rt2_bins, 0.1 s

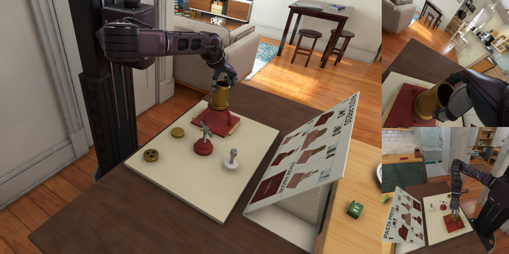R 462 -90 1015, 0 0 -100, 62 79 0, 51, tips 11 8 105, 20 72 106, 5 72 105, -8 34 51, -18 34 46. Base. Camera 620 -891 1449, -25 75 -61, 93 36 7

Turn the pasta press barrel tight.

0 128 128 128 128 128 93 139 128 124 129 128 130 128 128 130 128 128 128 128 128 128 128 128 128 128
